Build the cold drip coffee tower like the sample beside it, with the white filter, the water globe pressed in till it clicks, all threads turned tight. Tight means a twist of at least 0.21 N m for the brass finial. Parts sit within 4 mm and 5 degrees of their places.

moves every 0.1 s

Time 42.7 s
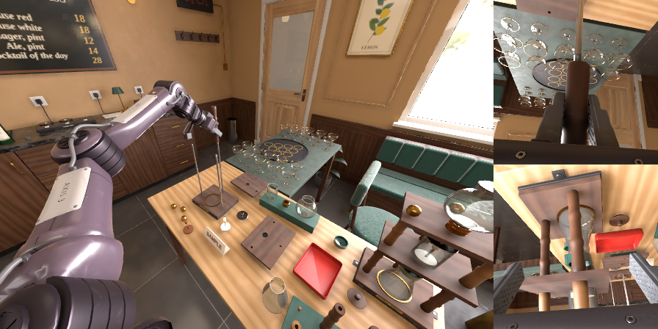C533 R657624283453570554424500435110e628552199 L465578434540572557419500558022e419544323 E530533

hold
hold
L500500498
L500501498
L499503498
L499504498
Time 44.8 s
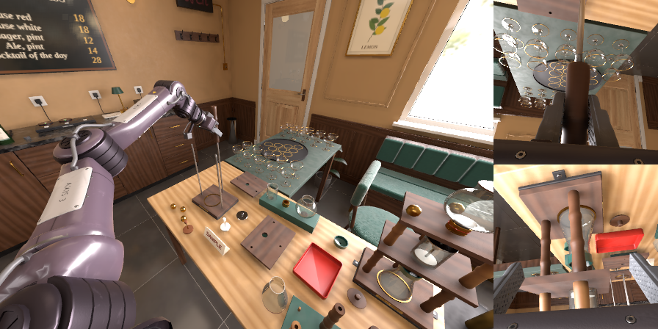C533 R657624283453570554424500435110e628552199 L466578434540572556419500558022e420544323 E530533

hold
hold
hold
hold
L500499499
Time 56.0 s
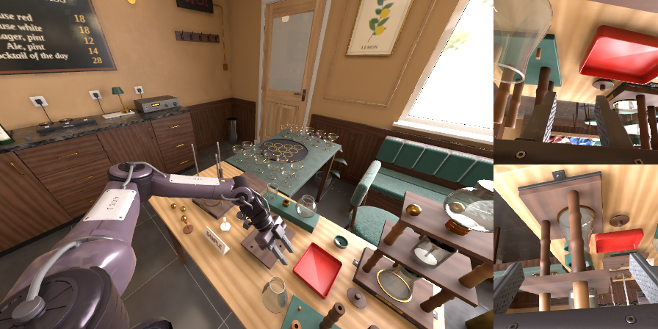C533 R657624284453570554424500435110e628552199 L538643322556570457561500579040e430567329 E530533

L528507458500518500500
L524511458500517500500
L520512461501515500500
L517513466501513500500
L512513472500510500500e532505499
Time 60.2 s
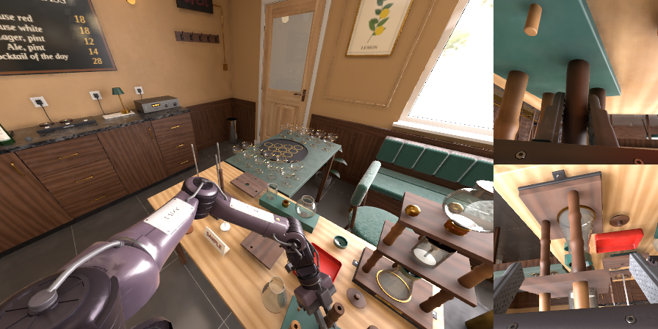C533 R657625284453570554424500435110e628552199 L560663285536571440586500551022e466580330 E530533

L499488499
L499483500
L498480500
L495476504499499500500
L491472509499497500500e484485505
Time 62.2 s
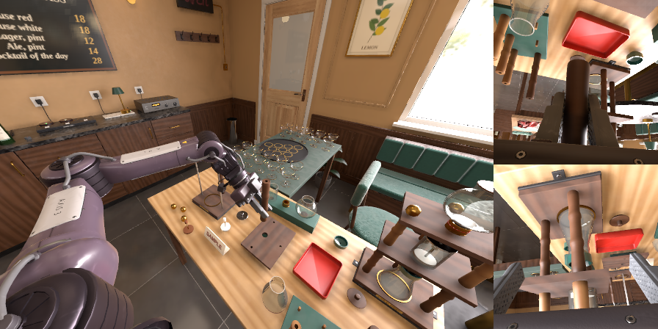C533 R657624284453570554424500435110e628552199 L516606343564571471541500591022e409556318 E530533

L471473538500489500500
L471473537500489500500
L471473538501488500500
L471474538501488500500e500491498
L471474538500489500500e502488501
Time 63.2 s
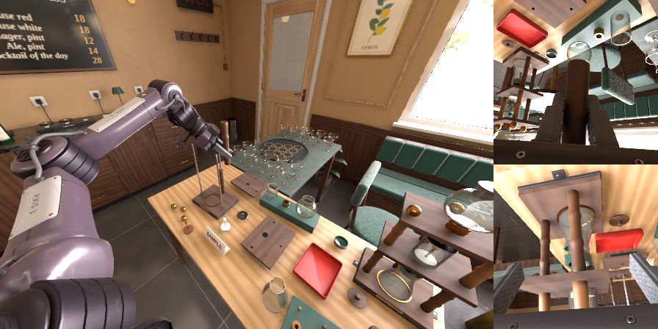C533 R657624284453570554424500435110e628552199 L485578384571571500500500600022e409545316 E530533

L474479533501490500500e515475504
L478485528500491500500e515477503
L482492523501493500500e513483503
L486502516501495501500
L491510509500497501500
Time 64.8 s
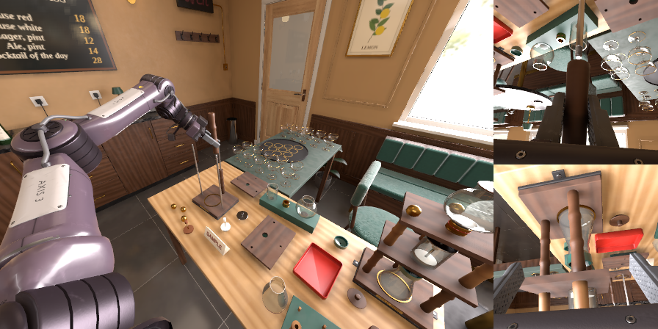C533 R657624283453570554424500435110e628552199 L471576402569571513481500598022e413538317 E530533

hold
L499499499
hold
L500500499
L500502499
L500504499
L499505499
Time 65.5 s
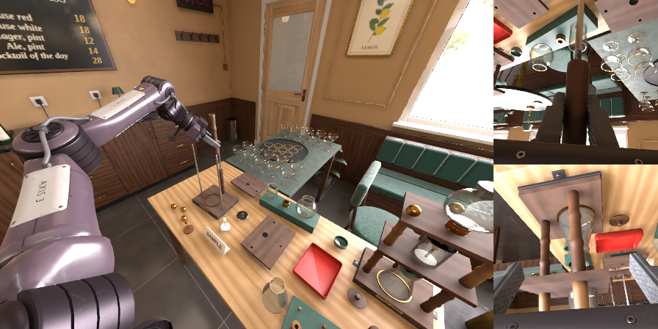C533 R657624283453570554424500435110e628552199 L471577402569571513482500598022e413538317 E530533

L499505498
L499505498
L500506499
L500506499
L500505499
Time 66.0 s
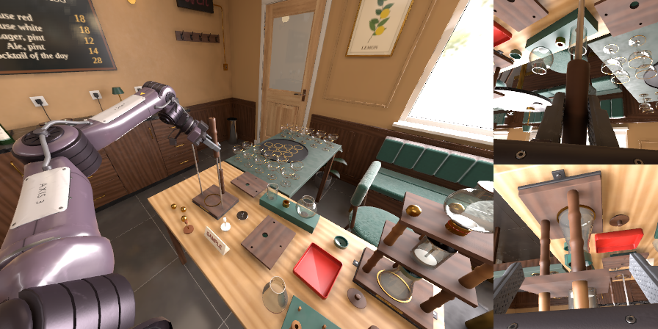C533 R657624284453570554424500435110e628552199 L471581402569571513481500598022e412540317 E530533

L500506499
L499505499
hold
hold
hold
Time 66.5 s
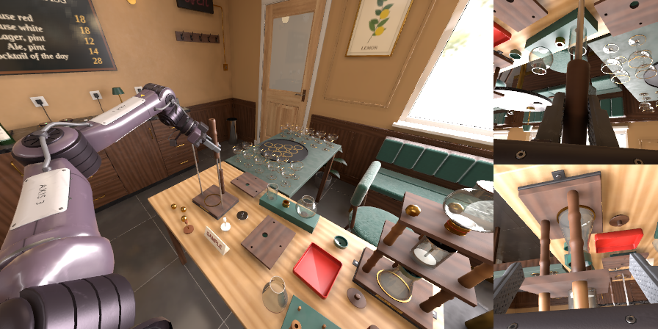C533 R657625284453570554424500435110e628553200 L471581403570570514482499598022e411541317 E530533

L499502498
L498500498
L499499497
L501500498
L502499499
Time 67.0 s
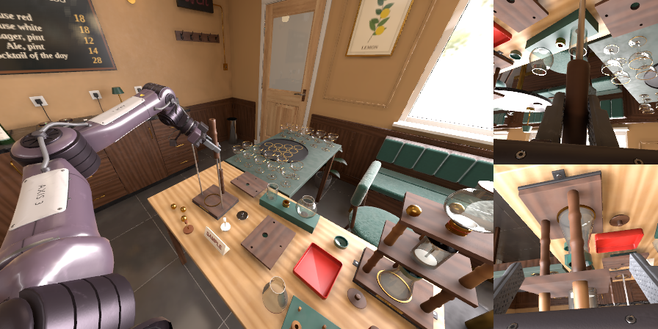C533 R657624284453570554424500435110e628552199 L471582402569571513481500598022e411541317 E530533

L501499501
L500499502
L499500502
L498500501
L497500500
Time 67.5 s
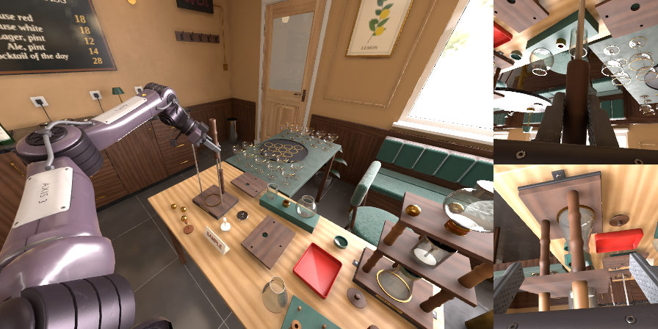C533 R657624284453570554424500435110e628552200 L471582403569571513482500598022e412540318 E530533

L498500498
L498500497
L500500498
L501500500
hold
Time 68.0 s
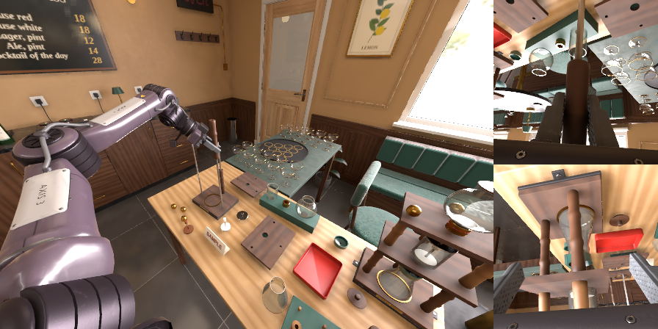C533 R657624284453570554424500435110e628552199 L471582402569571513482500598022e411541317 E530533

L500500499
hold
hold
L500505499
L500513499
L499523499
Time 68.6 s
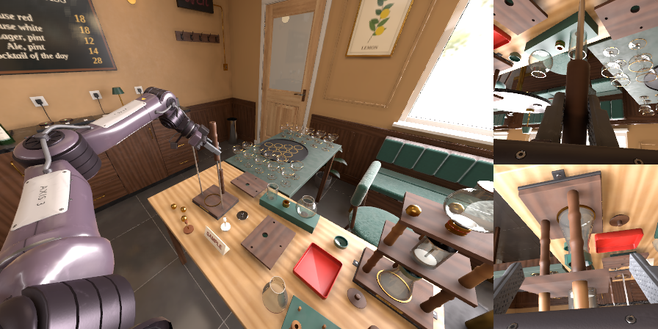C533 R657624284453570554424500435110e628552199 L471584402569571513481500598022e410543317 E530533

L499532499
L499538500
L499539499
L500539499e499509500
L500539499
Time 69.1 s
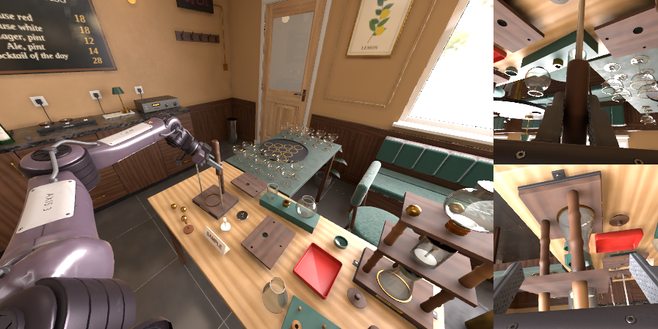C533 R657624284453570554424500435110e628552199 L471606402569571513482500598022e408550316 E530533

L500538500
L499539500
L499539499
L500540499
L500539499
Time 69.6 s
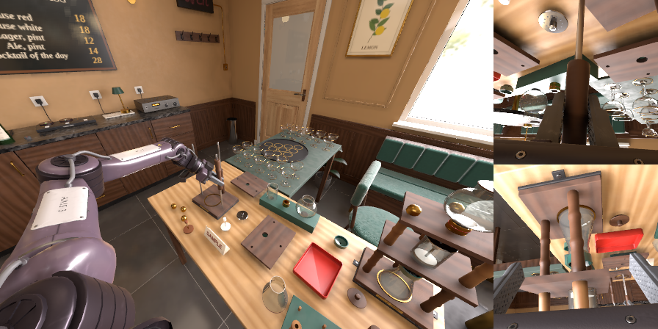C533 R657624284453570554424500435110e628552200 L471628402569571513482500598022e409556318 E530533

L500538500
L499539500
L500538499
L500535499
L500531500
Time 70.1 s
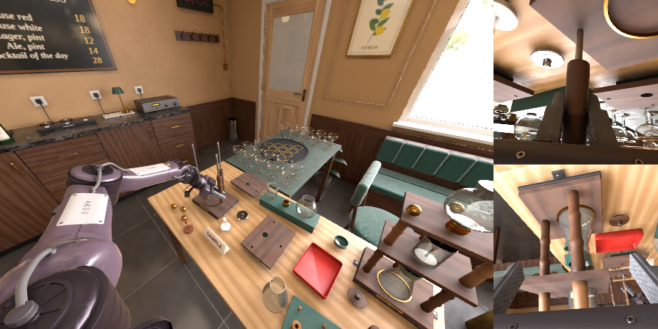C533 R657624284453570554424500435110e628552200 L471648402570571513482500598022e413565321 E530533

L499524500
L500517500
L500511500
L500507499
L500504500
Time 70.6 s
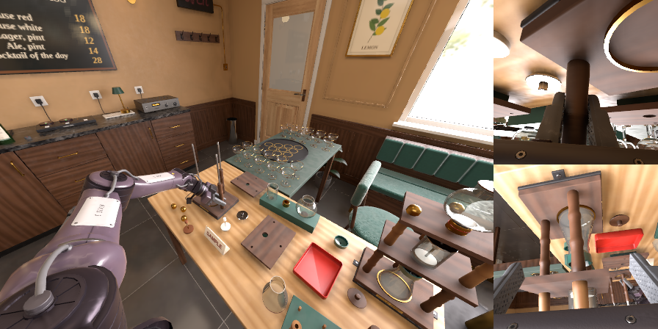C533 R657624284453570554424500435110e628552199 L471659402570571513482500598022e416570322 E530533

hold
hold
hold
L500501500500500500519
hold
hold
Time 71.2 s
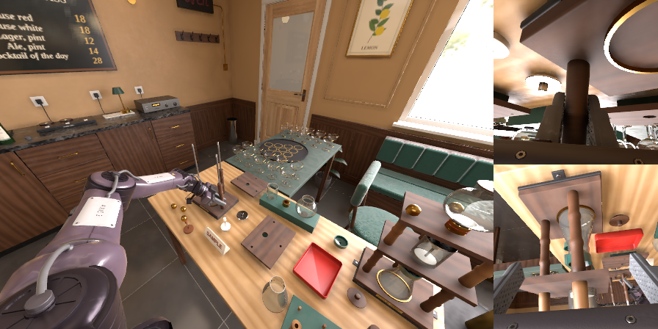C533 R657624284453570554424500435110e628552200 L471659403570570513481500598023e417570323 E530533

hold
hold
hold
L498497497
L495494497
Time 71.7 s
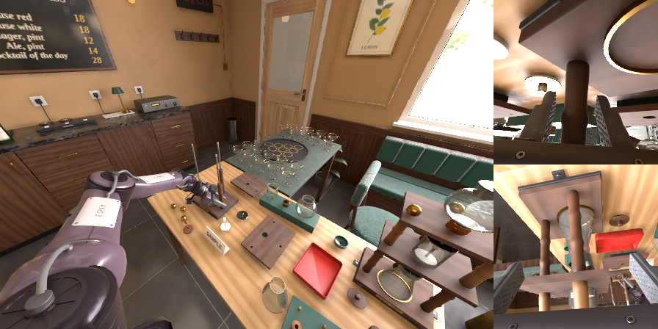C533 R657624283453570554424500435110e628552199 L471659402570571513482500598041e416570322 E530533

L490490498
L484485497
L481481495
L480479492e487485494
L481480488500501500500
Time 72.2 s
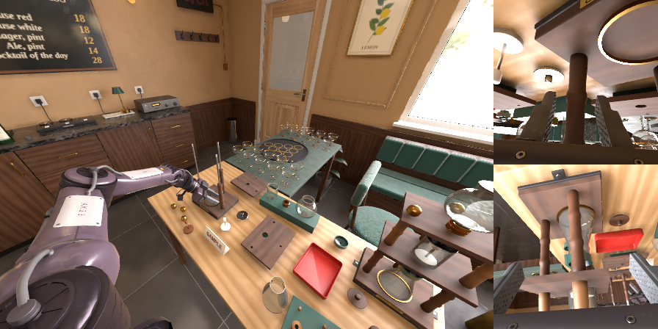C533 R657624283453570554424500435110e628552199 L463652400570571513481500598041e410564318 E530533

L485482479500503500500
L491487469500505501500
L500489461500508501500
L509492456499509501500
L522493456499510500500
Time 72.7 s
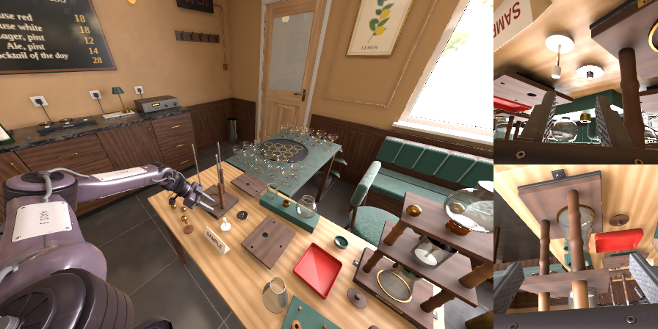C533 R657624284453570554424500435110e628552199 L462645380570572504494500600041e399560308 E530533

L532493458500511500500
L538494460500511500500
L540494462500510499500
L541495463500510499500
L541495463500510499500
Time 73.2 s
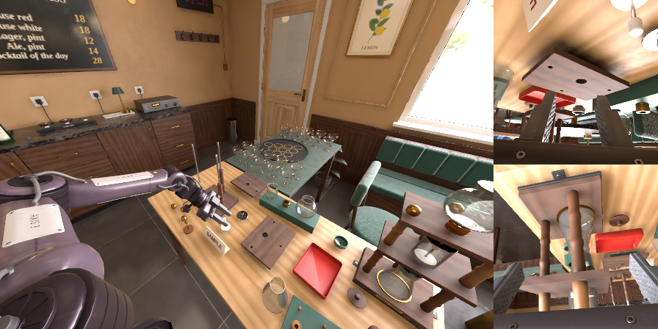C533 R657624284453570553424500435110e628552200 L482642362570571492512499599041e397560306 E530533

L541496463499510500500
L540496463499510500500e513495514
L540496463500510499500
L540495464500510499500
L539496463500510500500
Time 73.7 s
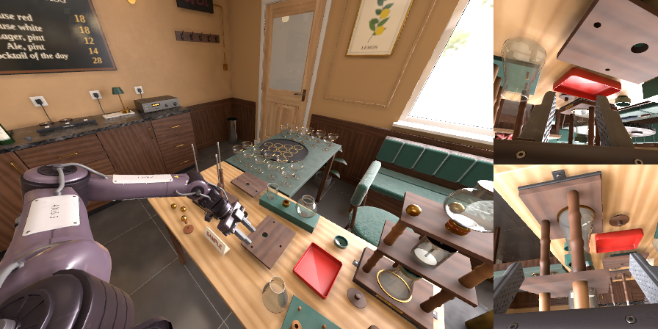C533 R657624284453570554424500435110e628552200 L508640340567571477533500594041e403559313 E530533

L540496463500510499500
L540497463500510499500
L540498464500510500500e533497524
L539500464500510500500e537498523
L539501465500510499500e539500522
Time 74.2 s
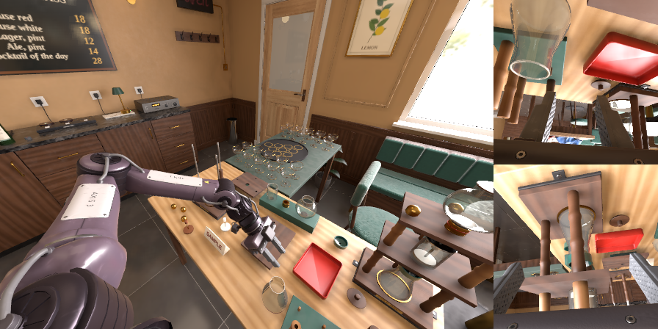C533 R657625284453570554424500435110e628552199 L528639322562571465549500587041e418558325 E530533

L538504464500510499500e543503518
L538506463500510500500e547505518
L537507463500509500500e548507515
L537509464500509500500e551509511
L536511465500509500500e551511506
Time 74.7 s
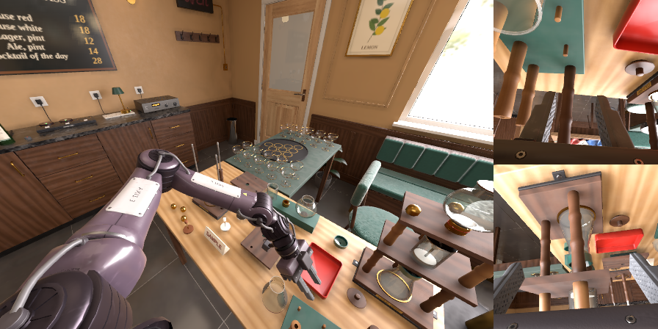C533 R657624284453570554424500435110e628552199 L553644300553571453566500575041e444561333 E530533

L535512465500509499500e551510502
L531513468500508499500e549512499
L527514472500507500500
L521513477501505500500
L515513482
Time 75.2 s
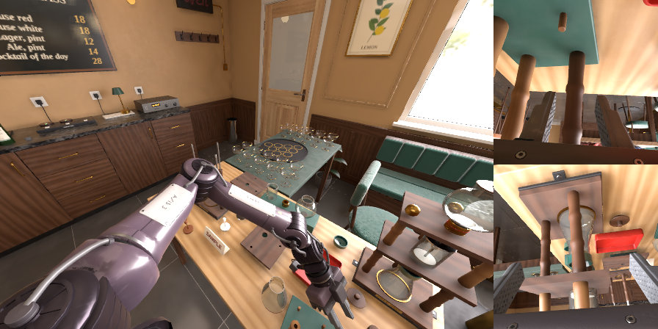C533 R657625284453570554424500435110e627552199 L569652284546571447575500566041e467567333 E530533

L509510488500501499500
L505507493
L501503497500500500500
hold
L499499500
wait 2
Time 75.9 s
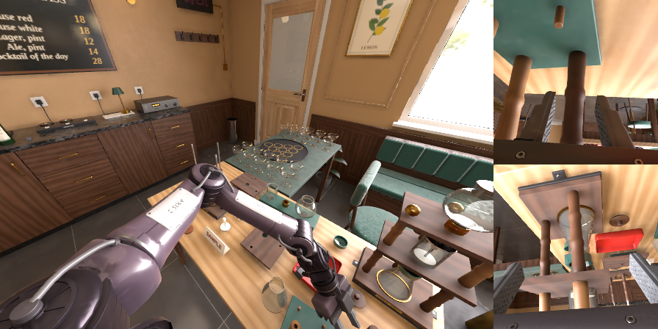C533 R657625284453570554424500435110e628552199 L571655282546571446576500565041e472570331 E530533

hold
L498499501
hold
hold
hold
L500503497
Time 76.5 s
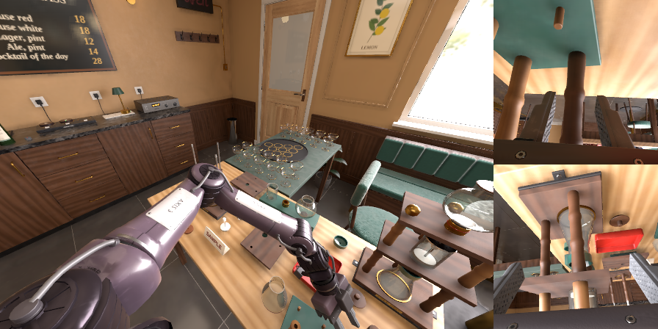C533 R657625284453570554424500435110e628552199 L571655282546571446576500565041e472570332 E530533

L503507494
L506511490
L507513488
L507512489
L505509492
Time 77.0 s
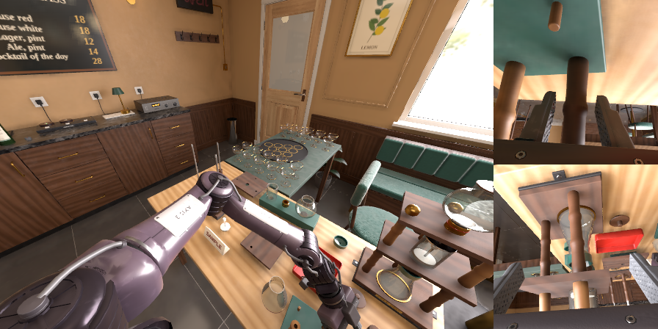C533 R657625284453570554424500435110e627552199 L575661277546571446576500565041e477575329 E530533

L503507494
L502505495
hold
hold
L499499500500500500460
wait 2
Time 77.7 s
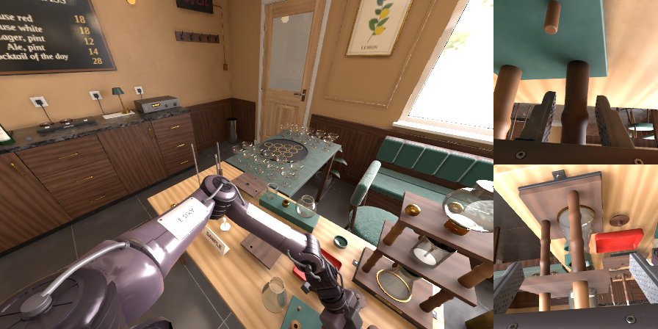C533 R657625284453570554424500435110e627552199 L576663276546571446576500565041e479577328 E530533

hold
hold
hold
hold
hold
L499493499
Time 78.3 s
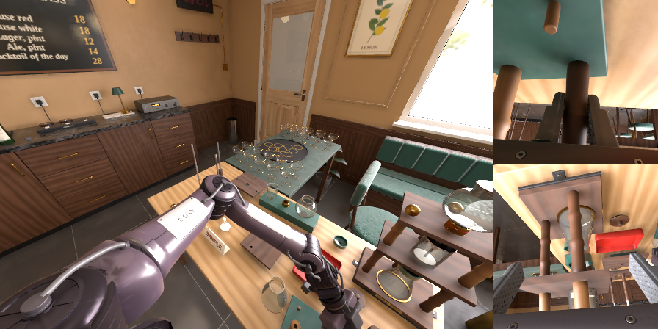C533 R657625284453570554424500435110e628552199 L576663275546571446576500565022e479577328 E530533

L499487499e500490502
L499483500
L498481501
L494478505500498500500
L489475510500496500500
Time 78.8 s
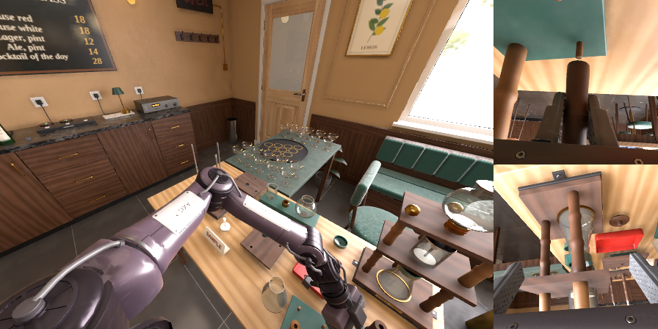C533 R657625284453570554424499435110e627552199 L575654276547571447575500566022e476571330 E530533

L481474520500494500500
L473474528500491500500
L469476533500489499500e454484508
L466478536500489500500
L465479536499488500500
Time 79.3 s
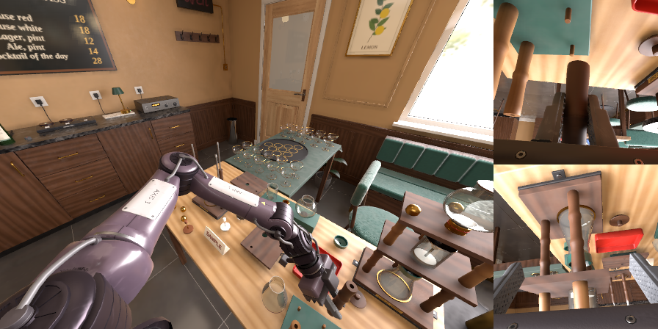C533 R657624284453570554424500435110e628552199 L563642290555571455564499577022e453562334 E530533

L466479536500488500500
L465479536500488500500e451488492
L465478536500488500500e453487488
L465478536500488500500e455492484
L465477536500488500500e458492481
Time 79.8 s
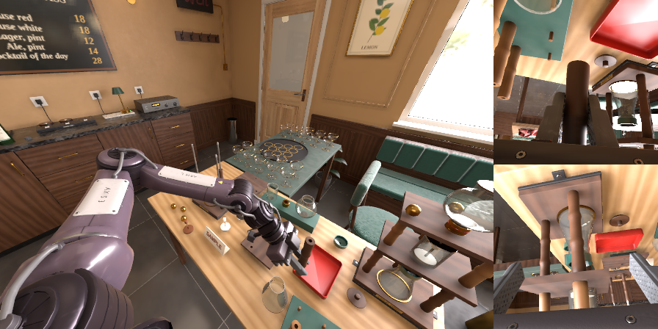C533 R657624284453570554424499435110e628552199 L542629312564571471541500591022e424557328 E530533

L465477536500488500500
L465478536500488500500
L465478537500488500500
L465479537500488500500
L464479537500487500500
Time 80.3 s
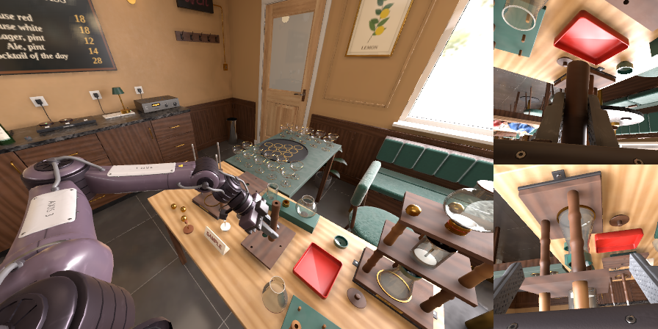C533 R657624284453570554424500435110e628552200 L522616333570571487519500598022e404556314 E530533

L464479537500487500500
L464478537500488500500
L464478537500488500500
L464479536500488500500
L464479536500487500500
